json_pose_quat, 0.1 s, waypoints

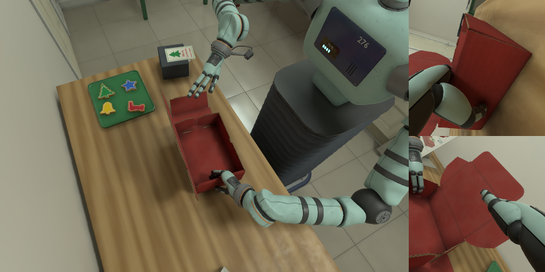R 431 -140 173, 29 17 -94, 82 46 34, 25, tips 47 87 62, 23 121 81, 4 129 86. L 513 116 27, 40 -24 -89, 7 97 -23, 10, tips 11 -33 101, 16 -55 104, 4 -56 105. Base. Camera 680 285 759, -25 -41 -87, -89 44 5
{"right": {"position": [0.431, -0.140, 0.173], "rotation": [0.086, 0.499, 0.849, 0.149], "gripper": 0.025, "thumb": [0.047, 0.087, 0.062], "index": [0.023, 0.121, 0.081], "middle": [0.004, 0.129, 0.086]}, "left": {"position": [0.513, 0.116, 0.027], "rotation": [0.206, 0.009, 0.971, -0.120], "gripper": 0.010, "thumb": [0.011, -0.033, 0.101], "index": [0.016, -0.055, 0.104], "middle": [0.004, -0.056, 0.105]}, "base": [0.000, 0.000, 0.000]}

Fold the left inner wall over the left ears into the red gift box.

{"right": {"position": [0.430, -0.140, 0.174], "rotation": [0.087, 0.502, 0.848, 0.149], "gripper": 0.026, "thumb": [0.047, 0.087, 0.063], "index": [0.023, 0.122, 0.080], "middle": [0.004, 0.128, 0.086]}, "left": {"position": [0.512, 0.116, 0.028], "rotation": [0.207, 0.009, 0.971, -0.123], "gripper": 0.008, "thumb": [0.011, -0.035, 0.100], "index": [0.016, -0.054, 0.104], "middle": [0.004, -0.056, 0.104]}}
